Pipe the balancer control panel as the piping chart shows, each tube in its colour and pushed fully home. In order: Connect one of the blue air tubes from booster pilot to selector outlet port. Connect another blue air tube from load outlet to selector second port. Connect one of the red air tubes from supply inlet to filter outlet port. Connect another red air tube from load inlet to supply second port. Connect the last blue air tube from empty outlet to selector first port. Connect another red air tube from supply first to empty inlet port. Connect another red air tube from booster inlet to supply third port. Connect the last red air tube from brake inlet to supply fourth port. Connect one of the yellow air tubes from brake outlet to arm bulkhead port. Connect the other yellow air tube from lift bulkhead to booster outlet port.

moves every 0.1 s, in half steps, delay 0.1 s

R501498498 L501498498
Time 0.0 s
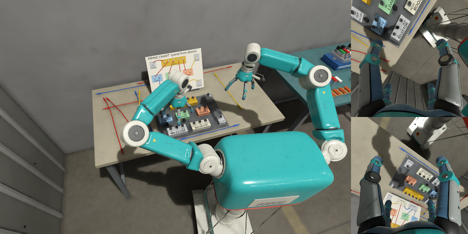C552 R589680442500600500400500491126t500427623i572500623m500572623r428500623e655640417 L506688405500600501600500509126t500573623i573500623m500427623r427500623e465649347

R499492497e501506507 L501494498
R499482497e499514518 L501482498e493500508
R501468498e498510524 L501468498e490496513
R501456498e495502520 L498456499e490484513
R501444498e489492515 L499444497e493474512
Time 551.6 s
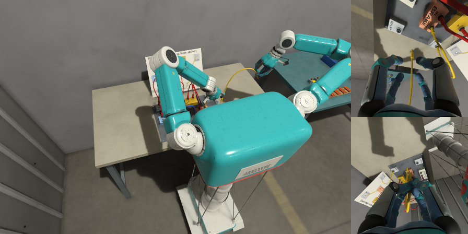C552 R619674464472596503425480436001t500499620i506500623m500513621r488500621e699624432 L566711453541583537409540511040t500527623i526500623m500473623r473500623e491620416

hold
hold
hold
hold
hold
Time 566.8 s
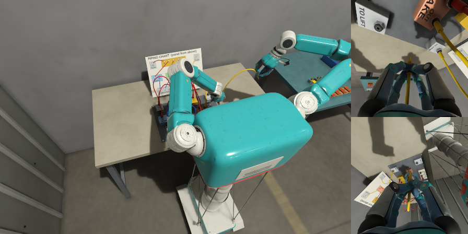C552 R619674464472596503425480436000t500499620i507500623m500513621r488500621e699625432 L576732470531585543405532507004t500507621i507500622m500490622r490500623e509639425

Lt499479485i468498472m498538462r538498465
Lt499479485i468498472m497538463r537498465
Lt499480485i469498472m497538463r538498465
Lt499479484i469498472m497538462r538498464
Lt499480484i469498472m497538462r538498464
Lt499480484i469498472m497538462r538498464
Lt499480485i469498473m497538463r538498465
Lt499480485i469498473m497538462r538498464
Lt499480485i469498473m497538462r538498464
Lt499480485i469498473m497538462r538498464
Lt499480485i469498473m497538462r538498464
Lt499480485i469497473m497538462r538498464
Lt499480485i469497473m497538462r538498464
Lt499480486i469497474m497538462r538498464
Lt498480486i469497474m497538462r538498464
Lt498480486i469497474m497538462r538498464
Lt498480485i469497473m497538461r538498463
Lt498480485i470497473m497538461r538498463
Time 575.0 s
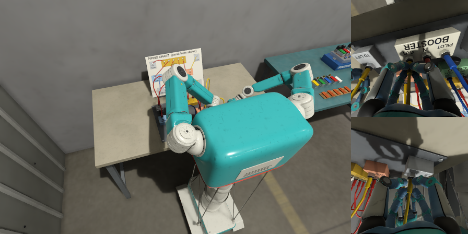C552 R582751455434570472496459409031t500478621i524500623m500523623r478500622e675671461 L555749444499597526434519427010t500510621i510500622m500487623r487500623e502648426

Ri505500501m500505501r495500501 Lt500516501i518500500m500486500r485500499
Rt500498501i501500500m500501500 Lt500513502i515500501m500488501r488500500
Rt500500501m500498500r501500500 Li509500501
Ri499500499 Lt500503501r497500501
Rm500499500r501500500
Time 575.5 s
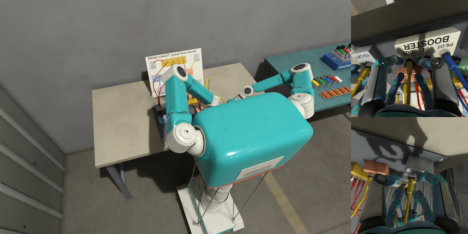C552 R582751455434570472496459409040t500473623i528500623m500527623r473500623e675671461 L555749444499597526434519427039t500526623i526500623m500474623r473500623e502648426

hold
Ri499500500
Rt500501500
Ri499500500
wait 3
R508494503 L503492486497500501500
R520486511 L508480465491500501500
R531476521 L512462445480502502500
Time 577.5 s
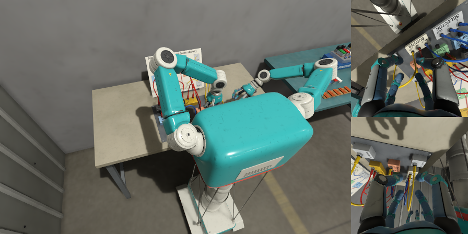C552 R604726467436574480481460410039t500474623i527500623m500527623r473500623e695650447 L553700430502600508409505458039t500526623i526500623m500474623r473500623e483618412

R529438495499520489500 L410442504511528493500e393488435
R530436493497522489500 L399460506513524492500
R532436492497524491500 L395470505513522492500
R532436492497522491500 L395476505513522492500
R532436494497522491500 L392478506513522492500
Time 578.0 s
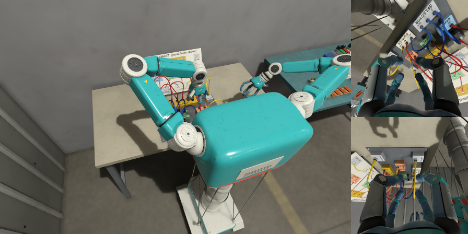C552 R613710466440580492460461417039t500474623i527500623m500527623r473500623e703639435 L528687432512598518403516482039t500526623i526500623m500474623r473500623e454620391

R529438495495522490500 L392478508513522492500
R530438493495524490500 L391478506511522491500
R527444494494520492500 L406482504510518491500e455522409
R521458494496514494500 L429484504509514492500
R513476498497508497500 L459490503506510496500
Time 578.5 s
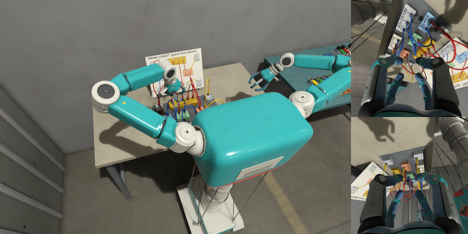C552 R620695465446584500441462429039t500474623i527500623m500527623r473500623e707634425 L501682434525593525403525502039t500526623i526500623m500474623r473500623e438627366

R506490500 L482496502
R502494501500502500500
R500496500
hold
hold
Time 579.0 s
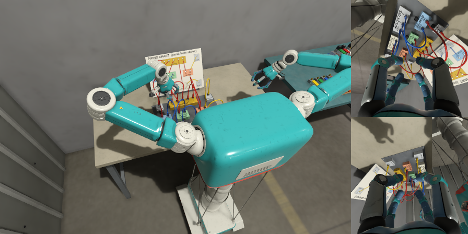C552 R621693465447585501438462431039t500474623i527500623m500527623r473500623e708634424 L497682435527593526404526506039t500526623i526500623m500474623r473500623e437628364

hold
hold
hold
hold
hold
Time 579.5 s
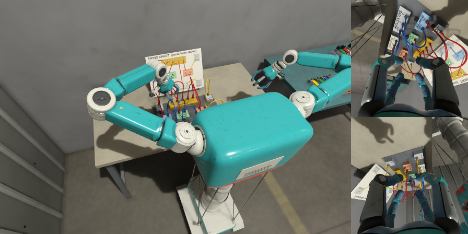C552 R621693465447585501438462431039t500474623i527500623m500527623r473500623e708634424 L497682435527593526404526506039t500526623i526500623m500474623r473500623e438628364

hold
hold
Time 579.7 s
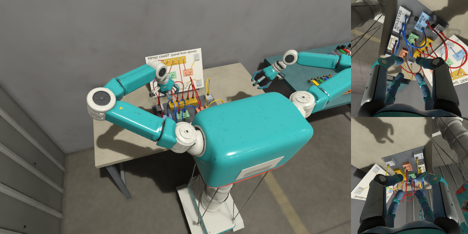C552 R621693465447585501438462431039t500474623i527500623m500527623r473500623e708634424 L497682435527593526404526506039t500526623i526500623m500474623r473500623e438628364

R501498498
done
